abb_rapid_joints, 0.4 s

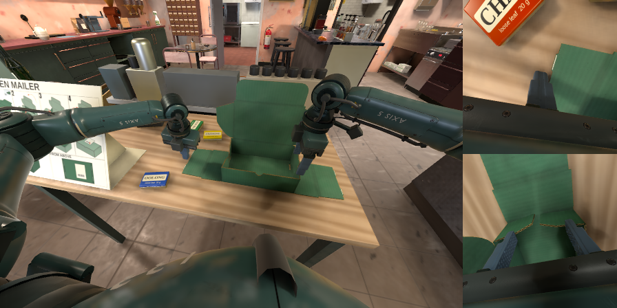R joints 90 33 -85 96 -90 94 -27, 474 -120 78, 2 1 -100, -100 0 -2, 78. L joints 85 52 -90 103 -104 87 -128, 486 267 14, 13 11 -99, 2 -99 -11, 0. Torso joints 258. Base. Head 11 43. Camera 108 17 411, 72 14 -68, 20 -98 0
T_ROB_R: MoveAbsJ [90.2,33.1,-84.5,96.3,-89.5,94.4,-26.6], vmax, fine, tool0;
T_ROB_R: g_MoveTo 78.0;
T_ROB_L: MoveAbsJ [85.0,52.3,-89.8,102.8,-103.7,87.3,-128.3], vmax, fine, tool0;
T_ROB_L: g_MoveTo 0.0;
Set_torso [257.9];
Set_base [0.0,0.0,0.0];
Set_head [11.4,43.0];

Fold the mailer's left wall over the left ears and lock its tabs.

T_ROB_R: MoveAbsJ [89.1,33.0,-85.3,95.7,-90.0,93.7,-27.2], vmax, fine, tool0;
T_ROB_R: g_MoveTo 78.4;
T_ROB_L: MoveAbsJ [85.0,50.2,-89.7,102.6,-103.5,87.7,-126.4], vmax, fine, tool0;
T_ROB_L: g_MoveTo 0.3;
Set_torso [256.9];
Set_base [0.0,-0.1,0.0];
